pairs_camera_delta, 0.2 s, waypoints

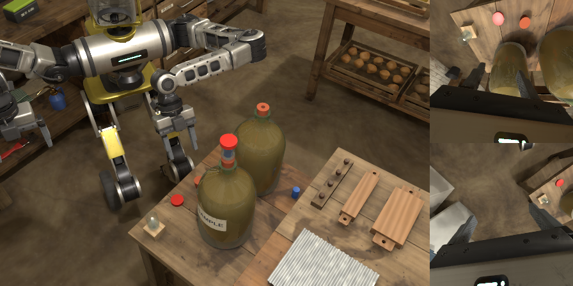R -471 15 974, 0 67 75, 90 -32 29, 110. L -94 21 1148, 20 88 43, 88 -36 32, 66. Base. Camera 1116, 0 -66 -75

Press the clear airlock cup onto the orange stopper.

R: position x=+0 y=+0 z=+0 rotation rx=+0.0 ry=+0.0 rz=+0.0 | L: position x=-35 y=+40 z=-1 rotation rx=-1.0 ry=+0.0 rz=+0.0 | base forward=+0 left=+0 turn_left=+0.0
